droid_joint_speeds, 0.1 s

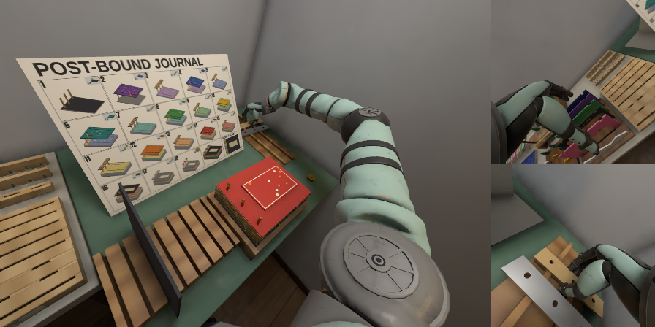R joints 85 92 -85 62 -64 46 145, 626 -569 21, 3 7 -100, 100 1 3, 23, tips 13 21 105, 17 57 105, 4 57 105. L joints 91 105 -31 134 131 -105 92, 431 270 233, 0 0 -100, -100 0 0, 81, tips 13 10 103, 18 -89 104, 3 -90 105. Torso joints 111. Base. Head -44 32. Camera 222 -63 412, 41 -59 -69, -66 -72 22

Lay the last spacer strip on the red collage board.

[0.08, 0.10, 0.01, 0.09, -0.06, 0.11, -0.02, 0.90, 0.000, 0.000, 0.000, 0.000, 0.000, 0.000, 0.000, 0.000, 0.000, 0.00, 0.01, 0.00, 0.00, 0.00, 0.01, 0.00, 0.00, 0.000, 0.000, 0.000, 0.000, 0.000, 0.000, 0.000, 0.000, 0.000, 0.000, 0.000, 0.000, 0.00, 0.00, 0.00]
